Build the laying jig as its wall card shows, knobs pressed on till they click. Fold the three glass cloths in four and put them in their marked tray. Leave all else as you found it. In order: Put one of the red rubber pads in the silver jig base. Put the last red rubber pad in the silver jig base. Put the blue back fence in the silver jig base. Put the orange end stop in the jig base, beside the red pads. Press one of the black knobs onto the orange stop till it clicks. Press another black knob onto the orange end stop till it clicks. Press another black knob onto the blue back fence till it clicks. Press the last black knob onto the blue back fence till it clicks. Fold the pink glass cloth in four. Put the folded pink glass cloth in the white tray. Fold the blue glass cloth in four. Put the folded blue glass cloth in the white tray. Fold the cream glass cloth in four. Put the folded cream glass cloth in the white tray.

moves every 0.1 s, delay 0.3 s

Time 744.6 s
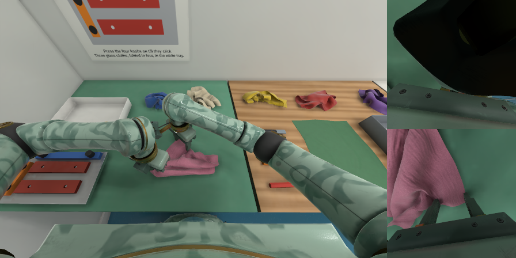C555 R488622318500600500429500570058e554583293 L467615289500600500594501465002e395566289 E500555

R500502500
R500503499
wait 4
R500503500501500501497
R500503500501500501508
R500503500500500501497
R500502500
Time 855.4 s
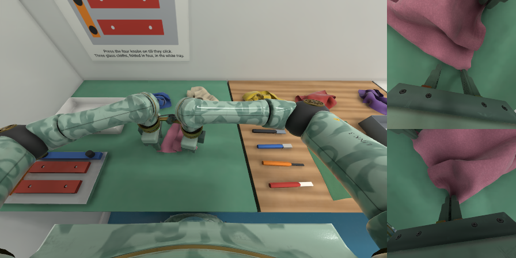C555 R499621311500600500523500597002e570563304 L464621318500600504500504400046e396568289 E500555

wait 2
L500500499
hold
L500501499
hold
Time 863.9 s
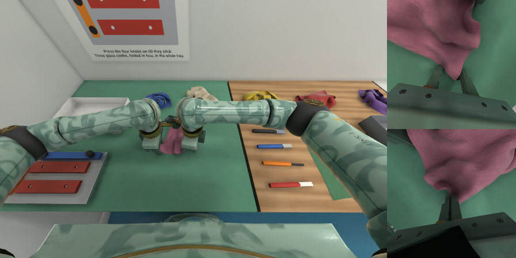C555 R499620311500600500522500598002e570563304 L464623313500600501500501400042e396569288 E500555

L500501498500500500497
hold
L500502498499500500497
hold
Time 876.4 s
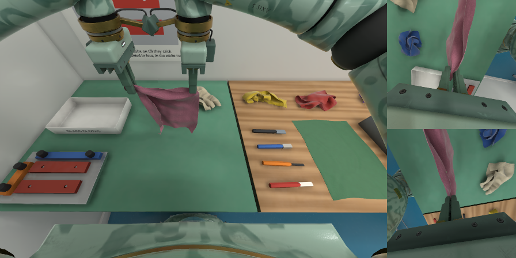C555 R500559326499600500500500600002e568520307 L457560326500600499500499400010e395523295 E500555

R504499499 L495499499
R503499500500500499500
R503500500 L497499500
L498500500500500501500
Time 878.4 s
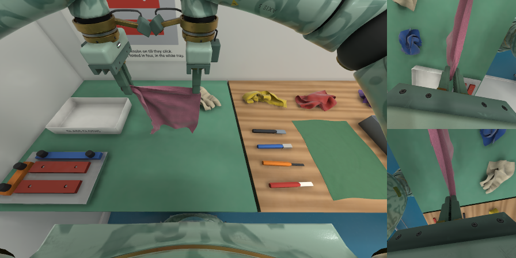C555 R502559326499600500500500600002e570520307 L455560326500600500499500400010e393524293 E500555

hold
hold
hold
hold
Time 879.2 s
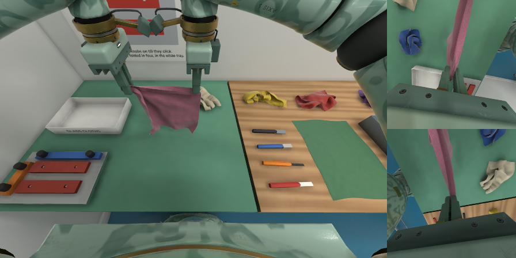C555 R502559326499600500500500600002e570520307 L455560326500600500499500400010e393524293 E500555

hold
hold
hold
R503501497 L499500496
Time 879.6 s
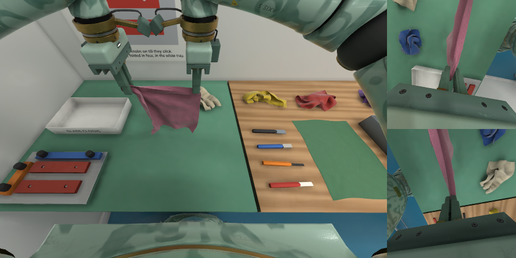C555 R502559326499600500500500600002e570520307 L455560326500600500499500400010e393524293 E500555

R503502492e503503500 L500500492
R503503487 L502501487
R504504484 L503502484e497501498
R504505482 L503503482e498503499
R502504482 L503503482
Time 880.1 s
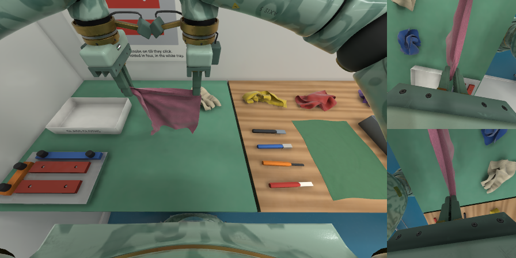C555 R502560324499600500500500600002e571521307 L455560324500600500499500400010e392524293 E500555

R501504481 L503504482
R501505481 L502505481
R501506481 L501505481
R501506482 L500506482
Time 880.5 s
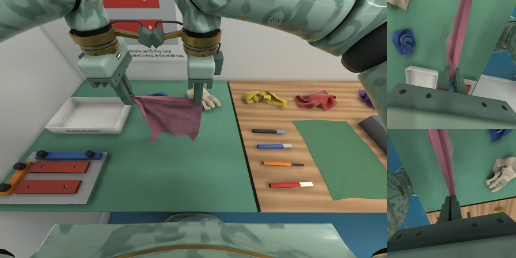C555 R503562317500600500500500600002e573521306 L457562317500600500499500400010e391524292 E500555

R501506482 L500506482
R500507482 L500506482
R500507483 L500506483
R500508484 L500508484
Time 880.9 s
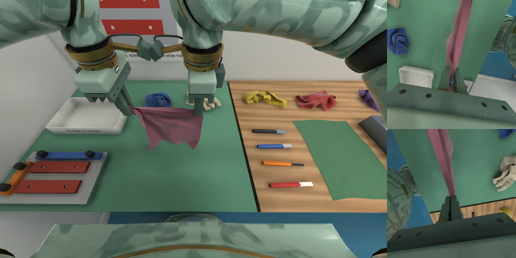C555 R503564309500600500500500600002e574521306 L457564309500600500499500400010e389525291 E500555

R500510489 L500510488
R500513494 L500513493
R500515500e500517503 L500515500
R501516505e500517502 L500516504
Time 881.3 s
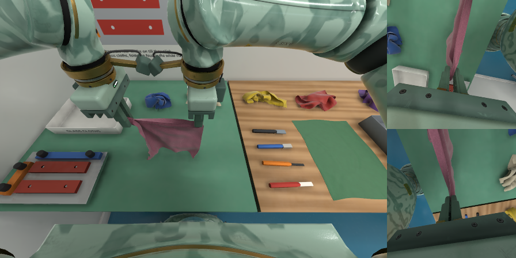C555 R503568303500600500500500600002e575521306 L457567303500600500499500400010e388526289 E500555

R501515508e501514501 L500515508
R500514510e501513501 L500513510
R500514512e500513501 L500513511
R500513513e500513501 L500513513
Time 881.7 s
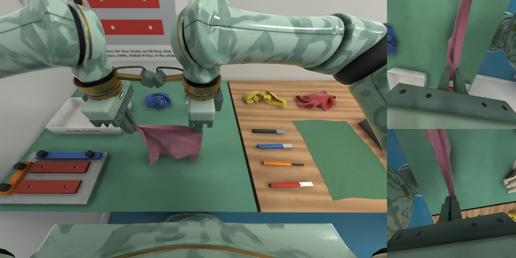C555 R503574303500600500500500600002e575527307 L457574303500600500499500400010e387530290 E500555

R500512513e500513501 L500512513
R500512513e500514501 L500512513
R500512514 L500512513
R500513513 L500512513
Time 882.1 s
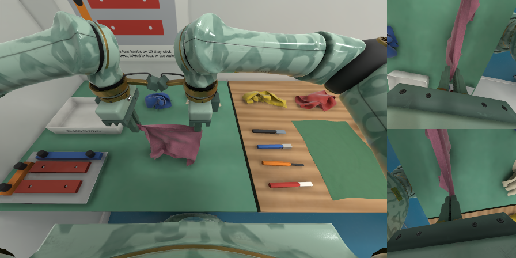C555 R503580308500600500500500600002e575533307 L457580308500600499499499400010e388535291 E500555

R500512513 L500512513
R500512513 L500512513
R500512513 L500512513
R500513513 L500512513
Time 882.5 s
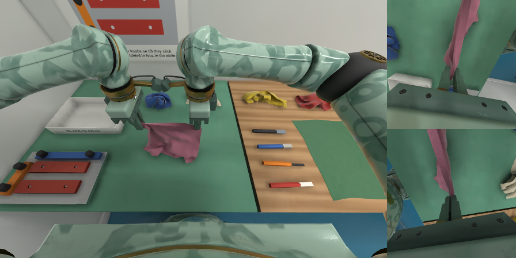C555 R503585313500600500500500600002e575538308 L457584313500600499499499400010e389540291 E500555

R500512513 L500512513
R500512513 L500512513e505514501
R500512513 L500512514
R500513513 L500513513
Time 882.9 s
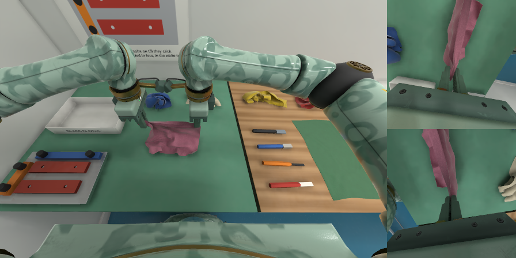C555 R503591320500600500500500600002e574543308 L457590320500600499499499400010e391544292 E500555

R500513513 L500513513
R500512513 L500512513
R500512513 L500512513
R500512512 L500512512
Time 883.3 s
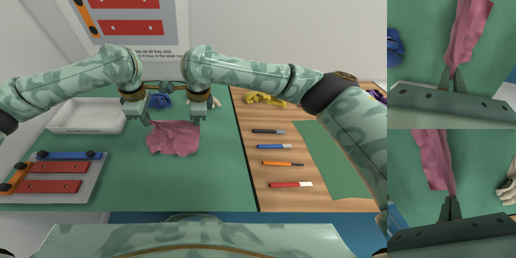C555 R503597326500600499500501600002e573547307 L457596326500600499499499400010e393550293 E500555

R500512513 L500512513
R500512513 L500512513
R500513513e495514498 L501513513
R500513513 L501512513
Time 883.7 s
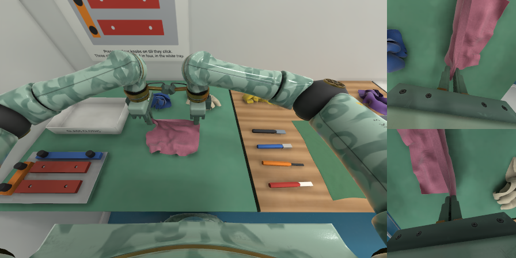C555 R503602331500600499500501600002e571552307 L457602331499600499499499400010e395553294 E500555

R500513513 L500512513
R500512513 L500512513
R500512512 L500512513
R500512512 L500513513
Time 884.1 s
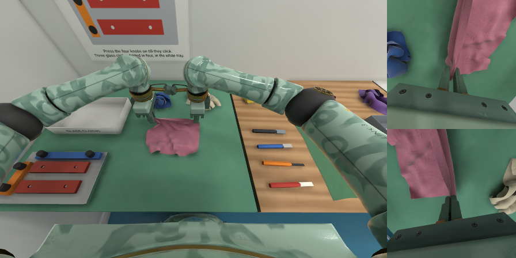C555 R503607337500600499500501600002e568556306 L457607337499600499499499400010e398557295 E500555

R500513513 L500513513
R500513513 L500512512
R500512512 L500512512
R500513511 L500513512
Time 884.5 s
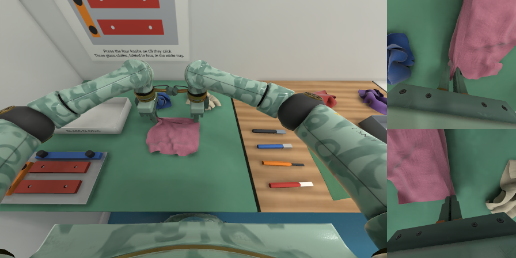C555 R503613343500600499500501600002e565559305 L457613343499600499499499400010e402560296 E500555

R500511509 L500511509
R500508507 L500508506
L500503503
hold
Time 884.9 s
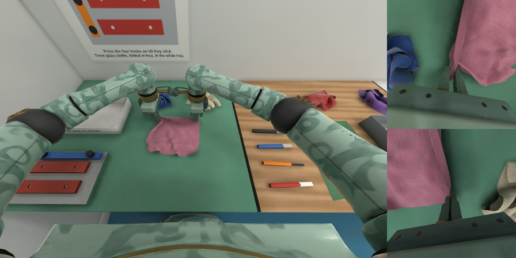C555 R503618348500600499500501600002e561562305 L457618348499600499499499400010e406563297 E500555

hold
hold
hold
hold
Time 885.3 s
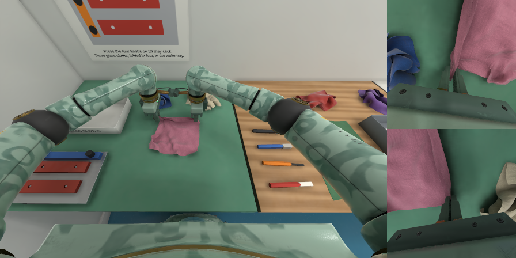C555 R503620349500600500500500600002e560563305 L457620349499600500499500400010e407565297 E500555

hold
L500500500500500500540
L500500500500500499540
L500500499500500499538
hold
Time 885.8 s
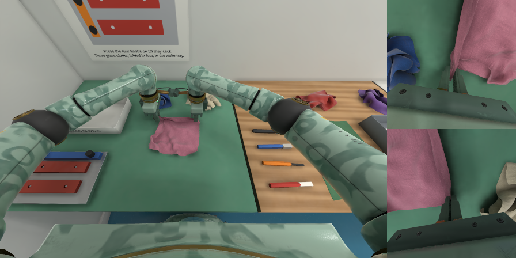C555 R503620349500600500500500600002e560563305 L457620349499600500499500400010e407565297 E500555

hold
L500499500
hold
hold
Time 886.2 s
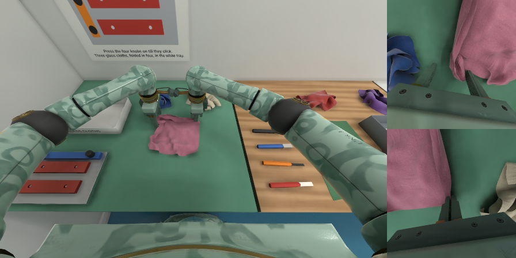C555 R503620349500600500500500600002e560563305 L457620349500600500499500400070e407565297 E500555

L500497500
L500493500
L500487500500499500500
L499482499
L499480496
L498481493
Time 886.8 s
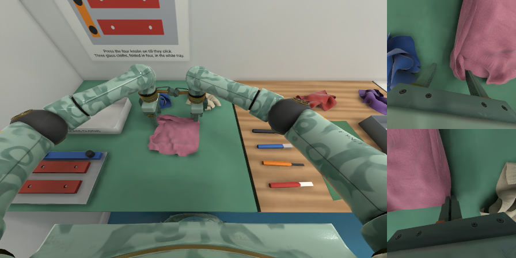C555 R503620349500600500500500600002e560563305 L457619349500600500499500400070e407564297 E500555

L498484489
L498485485
L499486483
L499486482
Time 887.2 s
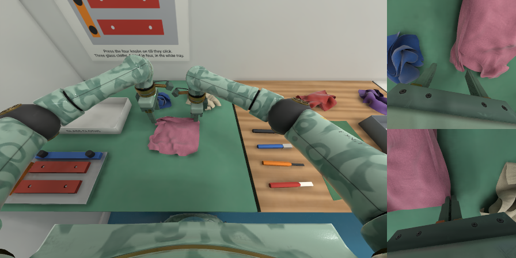C555 R503620349500600500500500600002e560563305 L457611348500600500500500400070e404560297 E500555

L500488482
L501490481
L503492480
L504493479
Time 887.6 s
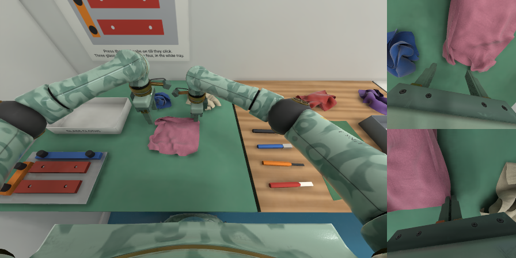C555 R503620349500600499500501600002e560563305 L456605341500600500500500400070e399556296 E500555

L505495481
L504496485e497500498
L502497491
hold
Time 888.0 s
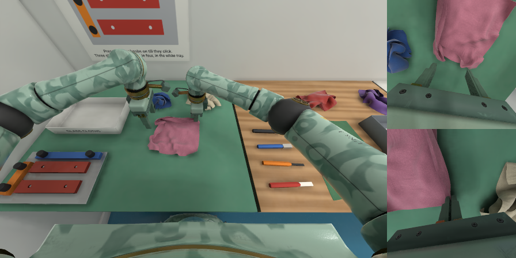C555 R503620349500600499500501600002e560563305 L457601333500600500500500400070e396553294 E500555

hold
hold
hold
hold
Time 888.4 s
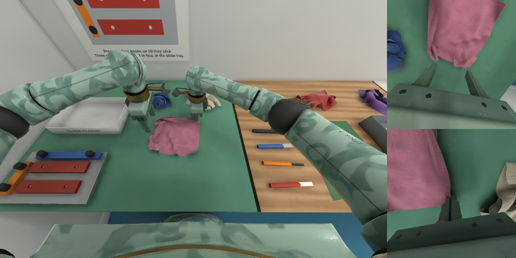C555 R503620349500600500500500600002e560563305 L458600329500600500500500400070e395553294 E500555

L502504501500500500460
L503509502500500500460
L504514504500500500460
L505517505500500500477
L506519506
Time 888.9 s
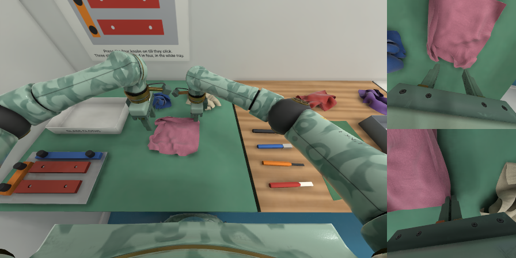C555 R503620349500600500500500600002e560563305 L459601329500600500500500400040e395554294 E500555

L507520506
L507519506
L506520506
L504520505
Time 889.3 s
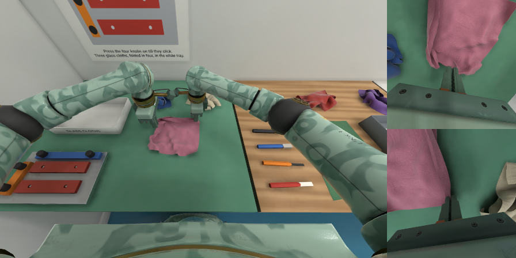C555 R503620349500600500500500600002e560563305 L461609331500600499500499400004e398558294 E500555

L503519504
L502516502
L501511501
L501506499
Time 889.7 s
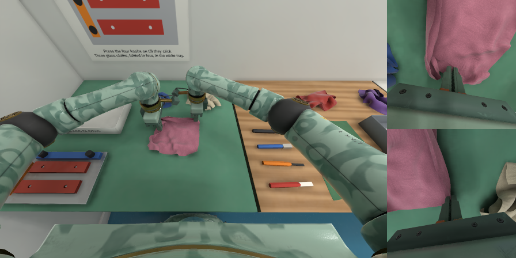C555 R503620349500600500500500600002e560563305 L463618334500600499500499400004e402564295 E500555

hold
hold
hold
L500500500
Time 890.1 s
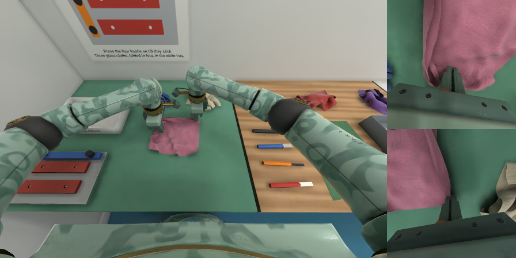C555 R503620349500600500500500600002e560563305 L463622334500600500500500400004e403567294 E500555

L500501500
hold
L500501500
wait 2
L500500499
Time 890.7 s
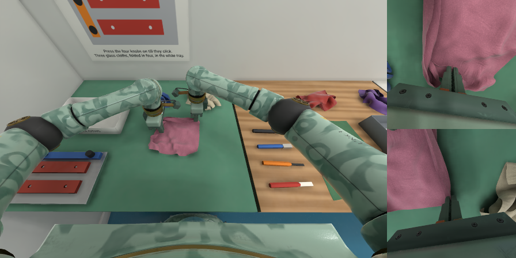C555 R503620349500600500500500600002e560563305 L463622334500600500500500400004e403567294 E500555

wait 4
L500500503
L499500508
L499501512
L499501513
